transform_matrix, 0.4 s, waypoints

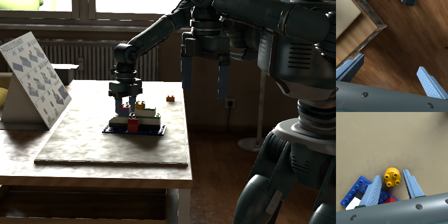R 271 -525 31, 0 -1 -100, -99 -17 0, 45. L 444 57 255, 0 0 -100, 0 100 0, 110. Base. Camera 1256 978 520, -59 -77 -25, -79 61 2
right matrix: 0.169 -0.986 0.001 0.271 -0.986 -0.169 -0.007 -0.525 0.007 0.000 -1.000 0.031; gripper: 0.045
left matrix: -1.000 0.000 0.000 0.444 0.000 1.000 0.000 0.057 0.000 0.000 -1.000 0.255; gripper: 0.110
base: 0.000 0.000 0.000

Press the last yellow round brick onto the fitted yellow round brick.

right matrix: 0.174 -0.985 0.001 0.271 -0.985 -0.174 -0.007 -0.525 0.007 0.000 -1.000 0.031; gripper: 0.000
left matrix: -1.000 0.000 0.000 0.444 0.000 1.000 0.000 0.057 0.000 0.000 -1.000 0.254
